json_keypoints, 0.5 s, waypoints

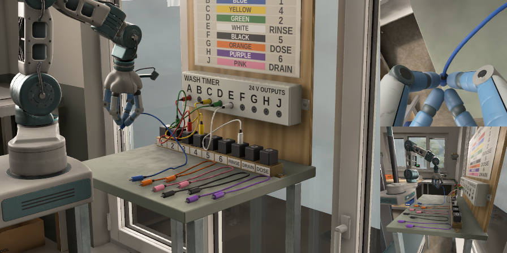R 421 156 115, 2 18 -98, -89 -45 -10, 12, tips 0 -19 156, 19 0 156, 0 12 154, -11 0 154. Base. Camera -643 -1367 523, 64 73 -23, 75 -66 -2
{"arm": {"points": [418.4, 134.4, 232.7, 435.3, 163.6, 116.5, 406.9, 149.1, 113.1], "thumb": [0.0, -19.1, 156.3], "index": [19.1, 0.0, 156.2], "middle": [0.0, 11.9, 154.1], "ring": [-10.6, 0.0, 153.8]}, "base": [0.0, 0.0, 0.000]}

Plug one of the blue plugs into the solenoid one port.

{"arm": {"points": [469.1, 154.2, 230.8, 537.3, 161.4, 131.8, 523.6, 149.4, 123.5], "thumb": [0.0, -6.6, 149.9], "index": [0.1, 0.0, 145.9], "middle": [0.0, -2.1, 145.4], "ring": [2.6, 0.0, 146.0]}, "base": [0.2, 0.0, 0.000]}
